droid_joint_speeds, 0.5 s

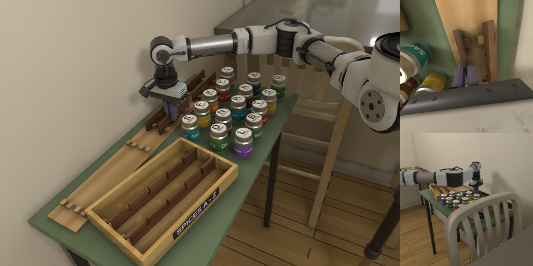R joints 47 89 -90 87 -92 90 -52, 813 -35 33, 1 -1 -100, 100 4 1, 7. Torso joints 585. Base. Camera 297 578 585, 44 -65 -62, -86 -51 -7

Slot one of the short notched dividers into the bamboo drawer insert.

[-0.01, 0.16, 0.14, 0.01, 0.15, 0.14, 0.05, 1.00, 0.000, 0.000, 0.000, 0.000]
